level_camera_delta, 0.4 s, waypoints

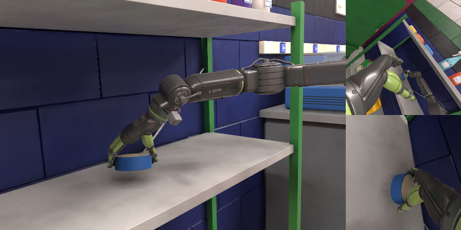R -107 249 791, -4 95 29, -99 0 -16, 96, tips 1 0 124, 21 120 115, 2 112 123, -19 104 120, -30 117 93. L 325 12 449, -46 -6 89, 89 -3 46, 96, tips 15 12 123, 21 -106 124, 4 -106 125, -13 -107 122, -28 -104 102. Camera 1151, -1 15 99, 100 5 0

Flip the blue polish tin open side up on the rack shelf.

R496512500524497502491t498520502i500500500m502485502r500487502l502500500 L500500500500500500500
